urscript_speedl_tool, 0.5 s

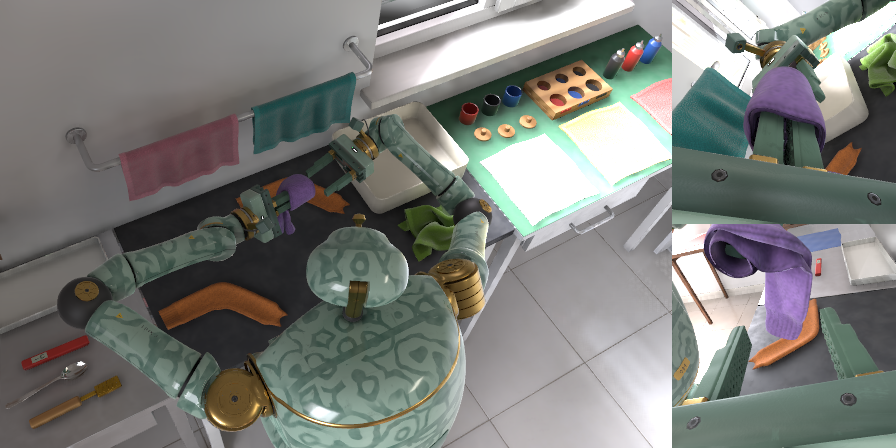R 38 1195 922, -76 18 -62, -63 1 77, 58. L -13 1144 845, 78 6 63, 27 87 -42, 4. Base. Camera 1451, 5 83 56, 100 -6 0

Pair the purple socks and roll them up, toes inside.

speedl(in_tool([0.000, 0.000, 0.000, 0.00, 0.00, 0.00]), a=5) # right
rq_move(121) # right
speedl(in_tool([0.000, -0.001, 0.001, 0.00, 0.00, 0.00]), a=5) # left
rq_move(254) # left
set_base([0.000, 0.000, 0.000])
